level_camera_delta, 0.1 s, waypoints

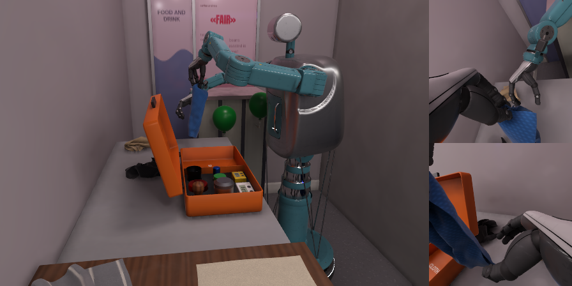R -122 361 1531, 25 62 -75, -95 0 -33, 56, tips 15 11 125, 21 82 126, 4 82 125. L -79 207 1478, 0 100 0, 80 0 -60, 0, tips 15 -35 126, 21 -48 125, 5 -48 126. Base. Camera 1340, 0 31 95, 100 0 0

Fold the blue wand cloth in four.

R504512486500500500499t500500500i500500500m500501500 L500501500500500500501t502483495i499507497m500504498 B500500500
